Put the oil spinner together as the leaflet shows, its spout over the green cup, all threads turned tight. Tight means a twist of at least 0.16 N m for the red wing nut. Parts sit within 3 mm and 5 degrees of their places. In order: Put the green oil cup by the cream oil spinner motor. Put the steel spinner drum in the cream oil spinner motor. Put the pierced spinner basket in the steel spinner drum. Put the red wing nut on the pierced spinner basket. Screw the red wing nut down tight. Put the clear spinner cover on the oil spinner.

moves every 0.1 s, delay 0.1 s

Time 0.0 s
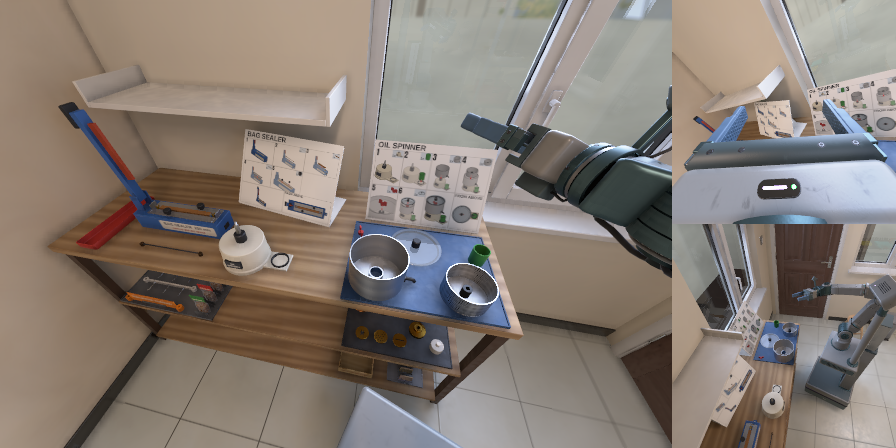C543 R562539343472507596589539523110e541527207 E530543

hold
R500498500
R500492500e500492500
R500484500e500483500
R500478500e500478500
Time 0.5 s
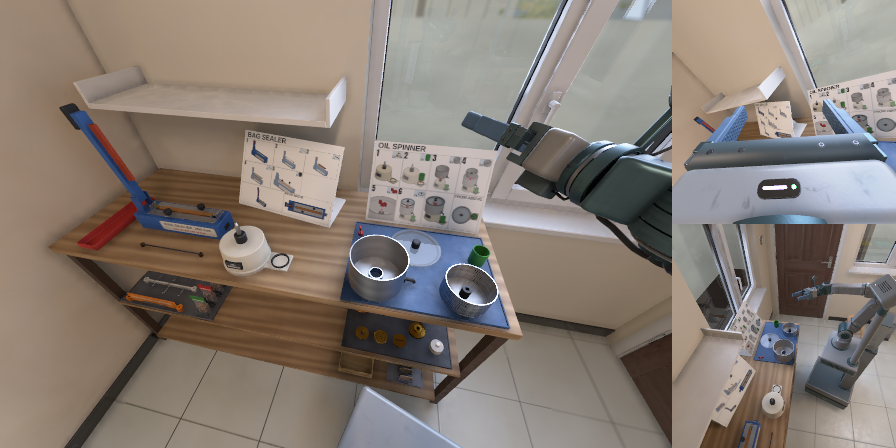C543 R562538343472507596589539523110e541528207 E530543

R500474500e500478500
R500474500e500478500
R500476500e500478500
R500478500e500479500
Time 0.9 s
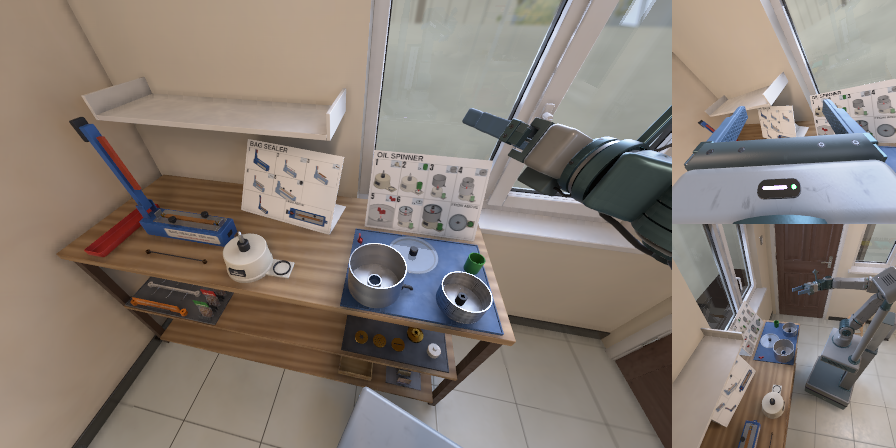C543 R562537343472507596589539523110e541528207 E530543

R500480500e500479500
R500479500e500479500
R500479500e500479500
R500480500e500479500
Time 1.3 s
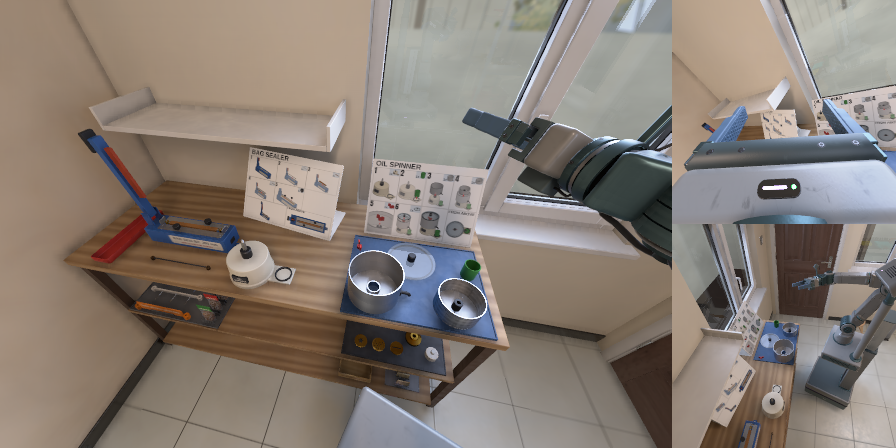C543 R562537343472507596589539523110e541528207 E530543

R500484500e500479500
R500491500e500484500
hold
hold
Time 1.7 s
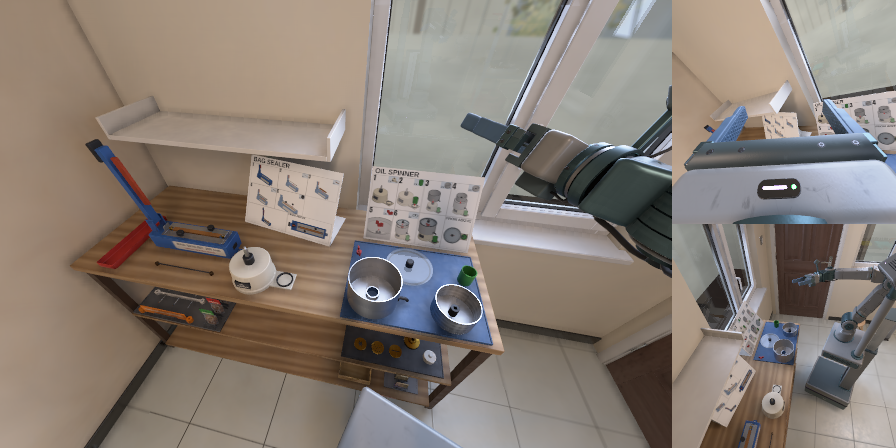C543 R561539343472507596589539523110e541527207 E530543

hold
hold
hold
B498500504
B492500514
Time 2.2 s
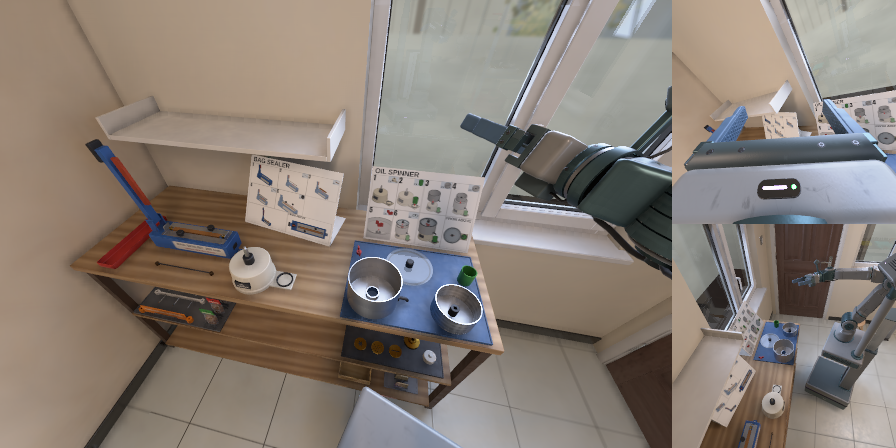C543 R561539343472507596589539523110e541527207 E530543

R500499499 B484500528
R498499498 B476499543
B469498555
B463498565
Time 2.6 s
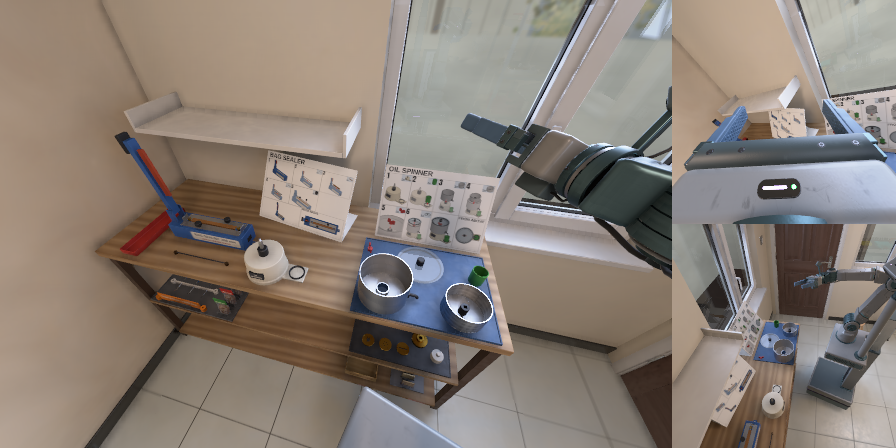C543 R561539343472507596589539523110e541527207 E530543

R499499499 B459497570
B456497575
B455497578
B456497576
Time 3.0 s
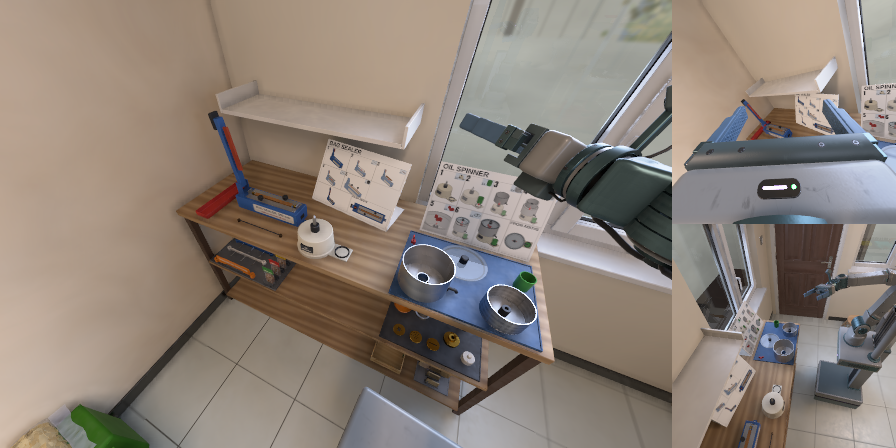C543 R561539343472507596589539523110e541527207 E530543

B458497574
B461497567
B465498558
B472498547
